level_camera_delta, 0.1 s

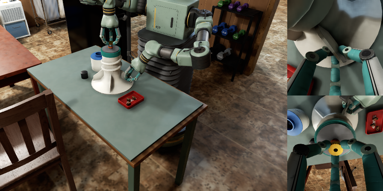R -156 528 1161, 0 100 0, 7 0 -100, 22, tips 0 -18 146, 17 10 145, -17 10 145. L -68 750 1150, -57 82 1, 1 0 100, 2, tips 0 15 145, 5 -2 146, -6 -3 145. Base. Camera 1550, 2 61 80, 100 -3 0

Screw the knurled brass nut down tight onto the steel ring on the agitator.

R499504501500500500486t500499500i499500500m500499500 L501501500500500500500t500489495i484509489m514508491
